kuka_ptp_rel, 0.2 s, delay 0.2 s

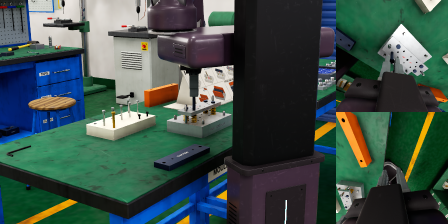R joints 45 34 33 93 1 20 -7, 329 -453 179, 1 0 -100, -63 -78 -1, 26. L joints -36 33 41 97 -1 9 98, 326 -7 145, 0 0 -100, 87 -49 0, 14. Torso joints 902. Base. Camera -1123 713 487, 89 -38 -25, -40 -92 -2

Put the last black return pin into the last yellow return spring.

R: PTP_REL {A1 -0.01, A2 0.07, A3 -0.03, A4 -0.07, A5 -0.02, A6 0.06, A7 0.03}
L: PTP_REL {A1 0.05, A2 3.04, A3 0.59, A4 -2.15, A5 -0.30, A6 -1.47, A7 0.25}
L: GRIP(0.0)
